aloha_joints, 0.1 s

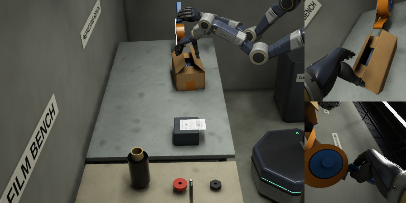R joints 36 43 14 51 103 -71 -144, 655 -464 246, 100 -6 -6, 9 70 71, 16, tips 14 27 124, 19 58 124, 5 58 125, -13 59 120, -28 56 109. L joints -22 67 -2 48 11 -80 -14, 656 -74 193, 0 1 -100, -79 62 0, 96, tips 15 9 124, 21 -103 125, 4 -102 125, -13 -103 122, -27 -100 105. Torso joints 548. Base. Camera 890 1716 1113, -1 -83 -56, -100 6 -8
[-0.376, 1.176, -0.032, 0.844, 0.186, -1.390, -0.244, 1.00, 0.015, 0.009, 0.124, 0.021, -0.103, 0.125, 0.004, -0.102, 0.125, -0.013, -0.103, 0.122, -0.027, -0.100, 0.105, 0.636, 0.748, 0.242, 0.890, 1.802, -1.245, -2.522, 0.17, 0.014, 0.027, 0.124, 0.019, 0.058, 0.124, 0.005, 0.058, 0.125, -0.013, 0.059, 0.120, -0.028, 0.056, 0.109, 0.548, 0.000, 0.000, 0.000]

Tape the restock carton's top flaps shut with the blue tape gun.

[-0.377, 1.144, -0.033, 0.851, 0.186, -1.366, -0.246, 0.94, 0.015, 0.004, 0.124, 0.021, -0.099, 0.125, 0.004, -0.097, 0.125, -0.013, -0.098, 0.122, -0.027, -0.096, 0.107, 0.649, 0.762, 0.241, 0.837, 1.806, -1.281, -2.528, 0.01, 0.016, 0.063, 0.109, 0.020, 0.044, 0.119, 0.005, 0.047, 0.121, -0.013, 0.058, 0.120, -0.026, 0.053, 0.108, 0.548, 0.000, 0.000, 0.000]
